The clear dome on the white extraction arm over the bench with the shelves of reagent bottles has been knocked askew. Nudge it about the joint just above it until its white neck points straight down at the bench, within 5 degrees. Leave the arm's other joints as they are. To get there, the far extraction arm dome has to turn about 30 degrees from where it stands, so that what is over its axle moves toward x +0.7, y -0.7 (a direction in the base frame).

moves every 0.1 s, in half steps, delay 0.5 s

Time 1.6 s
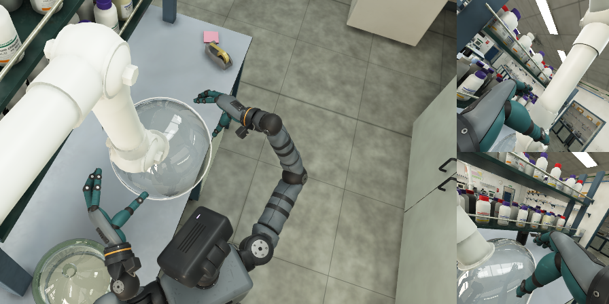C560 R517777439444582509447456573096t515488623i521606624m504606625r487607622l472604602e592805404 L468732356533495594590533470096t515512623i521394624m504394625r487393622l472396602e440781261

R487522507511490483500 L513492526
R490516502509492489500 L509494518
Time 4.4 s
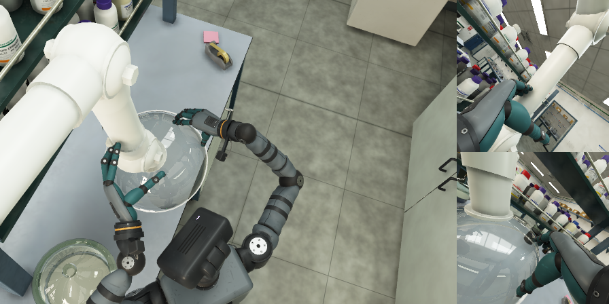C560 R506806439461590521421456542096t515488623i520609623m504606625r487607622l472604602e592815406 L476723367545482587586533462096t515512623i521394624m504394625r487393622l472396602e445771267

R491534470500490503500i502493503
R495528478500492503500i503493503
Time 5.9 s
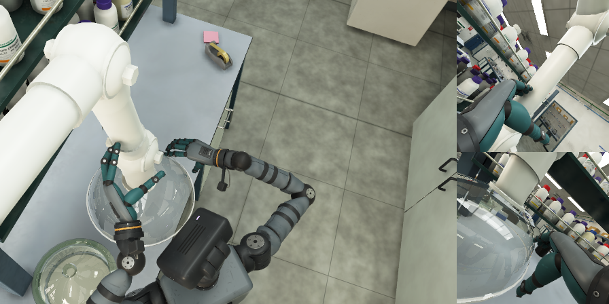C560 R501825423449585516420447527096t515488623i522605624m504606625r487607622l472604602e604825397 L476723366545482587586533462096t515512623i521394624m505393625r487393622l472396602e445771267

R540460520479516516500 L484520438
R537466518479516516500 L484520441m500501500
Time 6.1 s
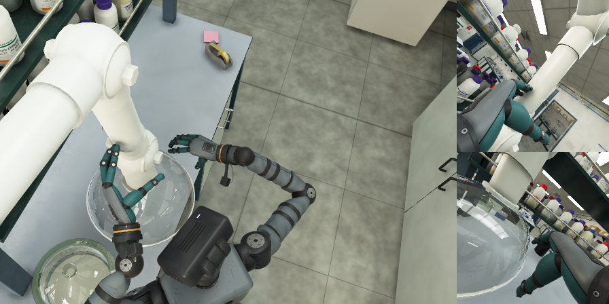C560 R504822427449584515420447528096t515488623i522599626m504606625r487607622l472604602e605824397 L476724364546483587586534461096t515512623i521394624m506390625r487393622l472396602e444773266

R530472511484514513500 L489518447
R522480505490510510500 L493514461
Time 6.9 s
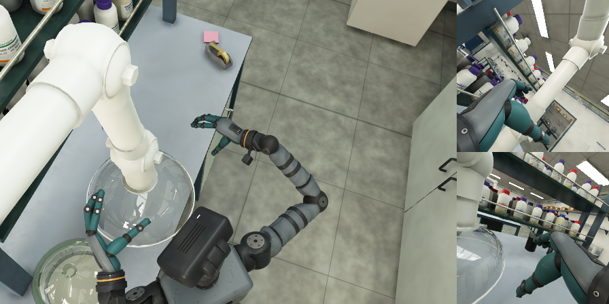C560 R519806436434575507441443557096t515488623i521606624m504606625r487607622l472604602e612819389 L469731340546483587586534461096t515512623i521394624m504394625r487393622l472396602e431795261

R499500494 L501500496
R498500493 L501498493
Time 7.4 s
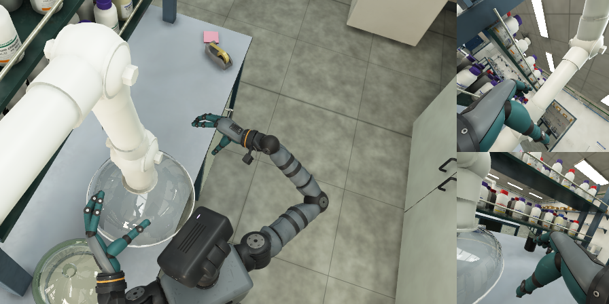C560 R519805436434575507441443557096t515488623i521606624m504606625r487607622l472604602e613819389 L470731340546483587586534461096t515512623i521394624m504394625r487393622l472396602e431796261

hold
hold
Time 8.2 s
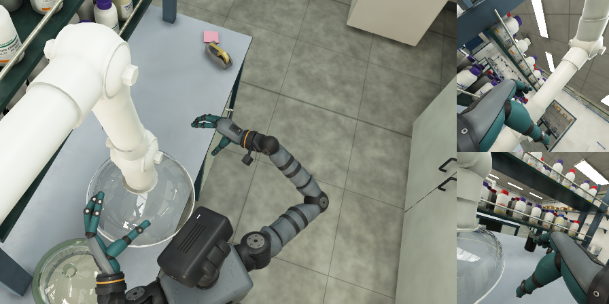C560 R519806436434575507441443557096t515488623i521606624m504606625r487607622l472604602e613819389 L470731340546483587586534461096t515512623i521394624m504394625r487393622l472396602e431796261

hold
hold
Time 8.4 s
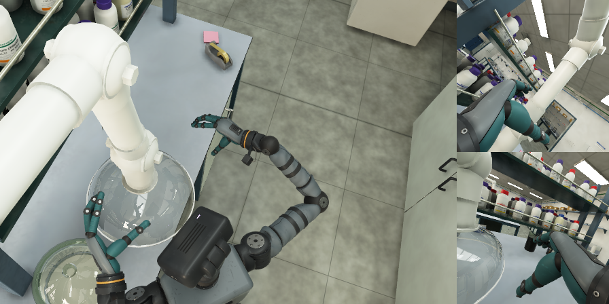C560 R519806436434575507441443557096t515488623i521606624m504606625r487607622l472604602e613819389 L470731340546483587586534461096t515512623i521394624m504394625r487393622l472396602e431796261

hold
hold
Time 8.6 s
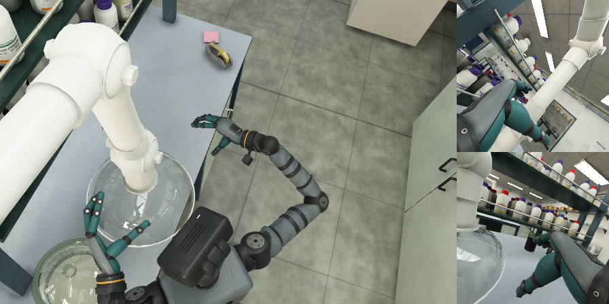C560 R519806436434575507441443557096t515488623i521606624m504606625r487607622l472604602e613819389 L470731340546483587586534461096t515512623i521394624m504394625r487393622l472396602e431796261

done
